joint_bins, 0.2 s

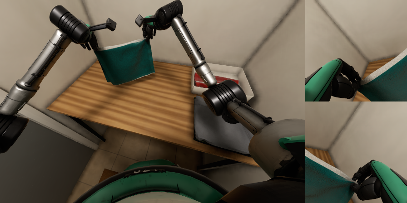R joints 62 11 -31 80 24 -66 13, 688 -71 297, 38 13 -92, 87 29 40, 0, tips 18 44 122, 21 61 127, 4 56 126, -12 50 122, -27 52 109. L joints 59 35 -42 106 12 -88 54, 612 176 301, 39 12 -91, -88 -25 -41, 0, tips 15 -46 122, 21 -58 126, 5 -55 125, -13 -50 121, -28 -52 109. Torso joints 281. Base. Head -7 49. Camera 102 -31 529, 59 -7 -80, -12 -99 -1

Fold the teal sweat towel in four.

128 128 128 128 128 128 128 0 128 128 128 128 128 128 128 128 128 128 128 128 128 128 128 128 128 128 128 128 128 128 0 128 128 128 128 128 128 128 128 128 128 128 128 128 128 128 128 128 128 128 128 128
